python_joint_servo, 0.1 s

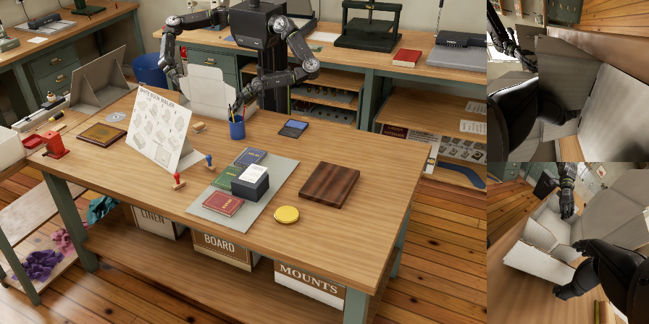R joints 91 44 -115 82 -41 43 105, 547 -153 75, 3 9 -100, 11 99 9, 81, tips 12 9 105, 20 106 95, 3 111 100, -13 107 95, -28 96 80. L joints 31 56 -59 113 44 -28 -40, 500 150 24, 66 2 -75, -10 99 -6, 0, tips 13 -32 104, 18 -42 105, 4 -42 104, -10 -40 102, -23 -40 92. Torso joints 770. Base. Camera 2039 1520 1155, -62 -53 -58, -61 79 -7
right.servo_j([1.582, 0.763, -2.006, 1.424, -0.710, 0.745, 1.839])
right.gripper.move(0.081)
right.move_thumb(0.012, 0.009, 0.105)
right.move_index(0.020, 0.106, 0.095)
right.move_middle(0.003, 0.111, 0.100)
right.move_ring(-0.013, 0.107, 0.095)
right.move_little(-0.028, 0.096, 0.080)
left.servo_j([0.535, 0.978, -1.023, 1.981, 0.760, -0.482, -0.696])
left.gripper.move(0.000)
left.move_thumb(0.013, -0.032, 0.104)
left.move_index(0.018, -0.042, 0.105)
left.move_middle(0.004, -0.042, 0.104)
left.move_ring(-0.010, -0.040, 0.102)
left.move_little(-0.023, -0.040, 0.092)
torso.move(0.770)
base.move(0.000, 0.000, 0.000)

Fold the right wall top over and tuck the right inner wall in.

right.servo_j([1.343, 0.892, -1.773, 1.437, -0.502, 0.682, 1.550])
right.move_index(0.020, 0.105, 0.095)
right.move_ring(-0.012, 0.107, 0.095)
right.move_little(-0.028, 0.097, 0.079)
left.servo_j([0.532, 0.976, -1.026, 1.971, 0.759, -0.469, -0.703])
left.move_thumb(0.016, -0.060, 0.090)
left.move_index(0.015, -0.019, 0.092)
left.move_middle(0.004, -0.037, 0.101)
left.move_ring(-0.010, -0.036, 0.100)
